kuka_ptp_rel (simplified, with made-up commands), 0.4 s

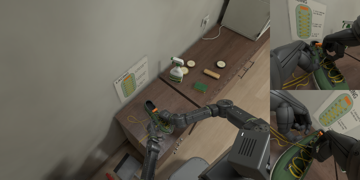R joints 46 23 -74 104 7 -75 64, 521 0 93, 18 -1 -98, 96 20 18, 0, tips 15 32 90, 16 44 92, 6 37 57, -8 34 51, -18 34 46. L joints 24 42 -55 105 6 -19 92, 512 49 100, 19 -76 -62, -97 -5 -25, 5, tips 15 -27 91, 15 -52 92, 5 -37 62, -8 -34 55, -18 -33 50. Torso joints 779. Base. Camera 193 322 1295, 46 -22 -86, -59 -80 -10

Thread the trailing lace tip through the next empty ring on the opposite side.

L: GRIP(5.5)
